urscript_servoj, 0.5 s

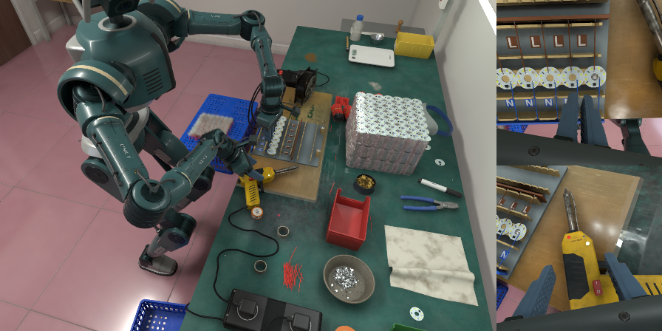R joints 71 47 -100 124 30 -57 66, 441 -94 56, 55 31 -78, 48 -87 -1, 62. L joints 85 23 -100 93 84 -78 52, 458 63 63, 1 0 -100, -32 -95 0, 6. Torso joints 341. Base. Camera 550 -822 868, -12 67 -73, 98 19 1
servoj([1.2384, 0.8250, -1.7374, 2.1689, 0.5204, -0.9975, 1.1506]) # right
rq_move(110) # right
servoj([1.4801, 0.4081, -1.7408, 1.6241, 1.4684, -1.3680, 0.9057]) # left
rq_move(241) # left
set_torso([0.341])
set_base([0.000, 0.000, 0.0000])

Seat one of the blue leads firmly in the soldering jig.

servoj([1.2391, 0.8246, -1.7371, 2.1698, 0.5205, -0.9987, 1.1508]) # right
servoj([1.4284, 0.3553, -1.7474, 1.6665, 1.4067, -1.3534, 1.2642]) # left
rq_move(236) # left
set_base([0.000, 0.000, 0.0001])
